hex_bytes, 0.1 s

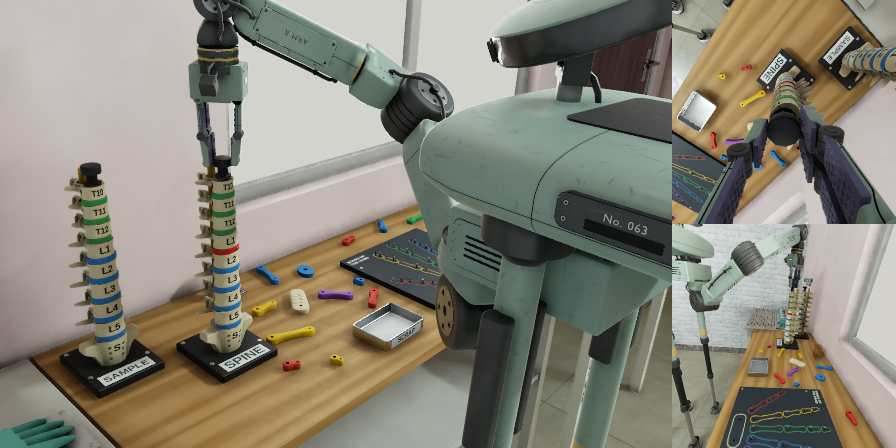R -178 324 1038, 0 100 0, -100 0 6, 30. Base. Camera 720, 1 39 92, 100 -3 0

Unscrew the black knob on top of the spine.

8008008007FD7F455ED7E800800800
